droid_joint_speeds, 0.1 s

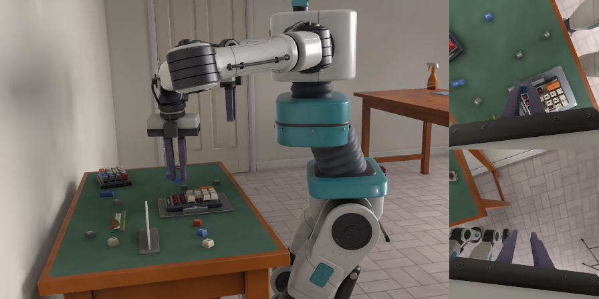R joints 100 91 -99 123 -89 91 -144, 327 -411 912, 0 0 -100, -9 -100 0, 33. L joints 84 50 -96 119 84 -75 -18, 390 154 847, 1 -15 -99, -100 -5 -1, 17. Torso joints 341. Base. Camera 71 1297 1181, 16 -96 -22, -99 -16 -4

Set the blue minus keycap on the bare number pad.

[-0.02, 0.00, -0.03, 0.01, -0.03, -0.04, 0.01, 0.74, -0.05, 0.27, -0.09, 0.25, -0.25, 0.09, 0.77, 0.89, 0.016, 0.000, 0.000, 0.00]
